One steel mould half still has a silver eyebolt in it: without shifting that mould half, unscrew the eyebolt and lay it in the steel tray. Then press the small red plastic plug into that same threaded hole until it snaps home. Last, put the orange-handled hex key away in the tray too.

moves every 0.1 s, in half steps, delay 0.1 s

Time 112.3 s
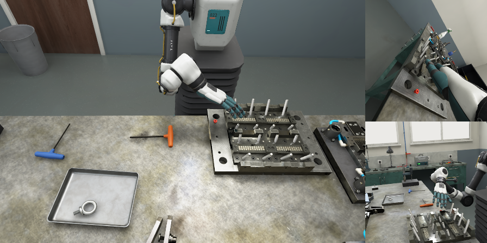C549 R537654390510596473599487490026t558604573i526641600m504648607r483639603l459614593e492667452

Rt491470515i490430528m500413502r504429513l506465511
Rt477459510i494420516m502407466r507403480l516431494
Rt468456498i499443503m503438451r506423454l517432466
Ri501474497m502479464r504467451l508459457
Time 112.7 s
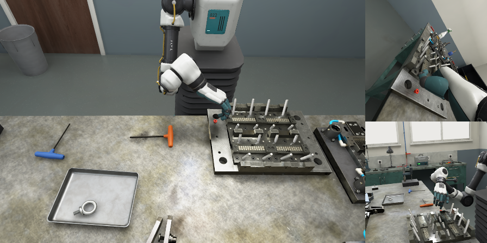C549 R537654390510596473599487490000t543571588i515567629m505552601r488555605l473563599e492667452

Rt485482497l504489472
Rt494494498i501496499m500500495l504500490
R503498501t498498499i501496499m500500496r500500497l501500497
R503510501t498498499i500496499
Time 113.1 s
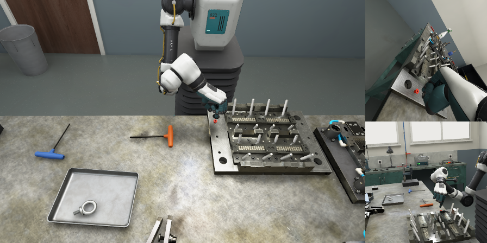C549 R537654390510596473599487490000t523546583i517551626m506544576r490540567l477539561e492667452

R503520501t498498499i500497499
R503524503t499499499
R501518502t499500498
R501514502
